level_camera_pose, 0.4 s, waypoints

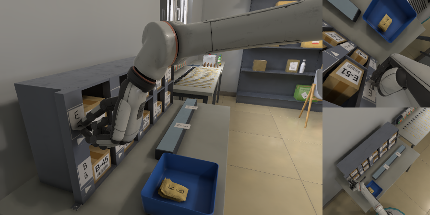R -187 230 457, -93 31 22, 27 94 -20, 0, tips 21 54 177, 33 73 178, 9 77 178, -14 57 91, -30 56 82. Base. Camera 485, 0 36 93, 100 -1 0
R453558364407531522527594480000t500500500i500500500m500500500r500500500l500500500 B500500500

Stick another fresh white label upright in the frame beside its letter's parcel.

R453558364408532522528594480000i500500501r500500501l501500500
